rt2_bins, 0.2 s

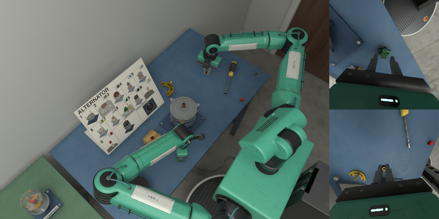R 498 -420 150, 0 0 -100, -99 -12 0, 9. L 378 9 59, 0 1 -100, -61 79 1, 36. Camera 146 429 1306, 30 -40 -87, -82 -58 -2

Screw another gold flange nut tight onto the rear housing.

0 122 145 138 128 128 188 255 128 128 128 128 128 128 172
